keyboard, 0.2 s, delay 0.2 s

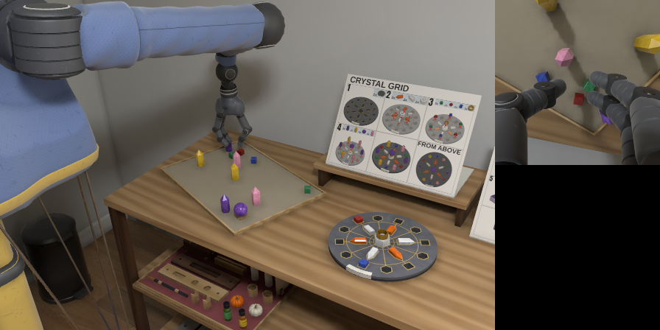R -113 883 1781, 0 100 -1, -91 1 41, 30, tips 0 -27 177, 15 26 178, -15 25 178. Base. Camera 981, -3 48 87, 100 7 0

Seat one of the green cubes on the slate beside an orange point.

> a3 f12 w5
